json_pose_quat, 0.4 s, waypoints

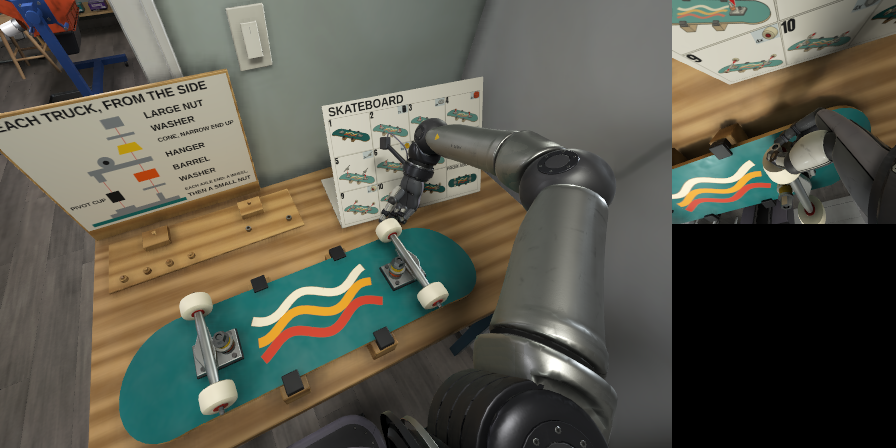R 458 -311 104, -32 86 -39, -2 -42 -91, 2, tips 13 28 104, 14 49 105, 6 36 60, -8 34 53. Base. Head -25 52. Camera 119 -35 635, 56 -26 -79, -42 -91 0
{"arm": {"position": [0.458, -0.311, 0.104], "rotation": [0.533, -0.831, -0.077, 0.141], "gripper": 0.002, "thumb": [0.013, 0.028, 0.104], "index": [0.014, 0.049, 0.105], "middle": [0.006, 0.036, 0.060], "ring": [-0.008, 0.034, 0.053]}, "base": [0.000, 0.000, 0.000], "head": [-0.435, 0.906]}

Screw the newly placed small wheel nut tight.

{"arm": {"position": [0.459, -0.309, 0.108], "rotation": [0.225, -0.959, -0.023, 0.169], "gripper": 0.000, "thumb": [0.014, 0.040, 0.100], "index": [0.015, 0.038, 0.102], "middle": [0.006, 0.036, 0.056], "ring": [-0.008, 0.034, 0.051]}}
